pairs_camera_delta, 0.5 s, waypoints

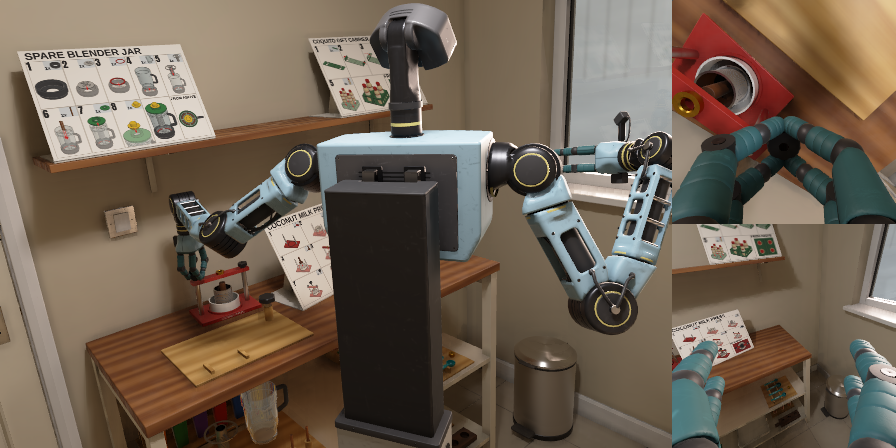R 557 -143 1178, -22 -7 97, 98 -5 21, 112, tips 19 -66 131, 19 66 131, -19 66 131, -19 -66 131. L -422 153 1570, 8 96 28, -25 29 -92, 0, tips 19 6 130, 19 -6 130, -19 -7 130, -19 6 130. Base. Camera 1588, -8 -95 -29

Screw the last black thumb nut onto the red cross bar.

R: position x=+0 y=+0 z=+1 rotation rx=+0.0 ry=+0.0 rz=+0.1 | L: position x=-31 y=-21 z=+13 rotation rx=-1.9 ry=-23.4 rz=-6.7 thumb thumb_x=+0 thumb_y=-6 thumb_z=-2 index index_x=+0 index_y=+10 index_z=-5 middle middle_x=+0 middle_y=+10 middle_z=-4 ring ring_x=+0 ring_y=-10 ring_z=-4 | base forward=+0 left=+0 turn_left=+0.0
